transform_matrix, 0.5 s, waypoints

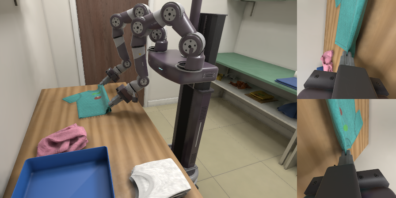R 412 -306 834, 79 0 -62, 62 0 79, 3. L 407 1 835, 79 -9 -60, -61 -4 -79, 3. Base. Camera 553 886 1326, -35 -82 -45, -93 36 5
right matrix: -0.004 0.617 0.787 0.412 1.000 0.000 0.005 -0.306 0.003 0.787 -0.617 0.834; gripper: 0.003
left matrix: -0.049 -0.610 0.791 0.407 -0.995 -0.044 -0.095 0.001 0.093 -0.791 -0.604 0.835; gripper: 0.003
base: 0.000 0.000 0.000

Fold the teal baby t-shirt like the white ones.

right matrix: -0.002 0.616 0.787 0.395 1.000 0.000 0.003 -0.305 0.001 0.787 -0.616 0.814; gripper: 0.001
left matrix: -0.050 -0.612 0.789 0.390 -0.994 -0.042 -0.096 0.001 0.092 -0.790 -0.607 0.816; gripper: 0.000
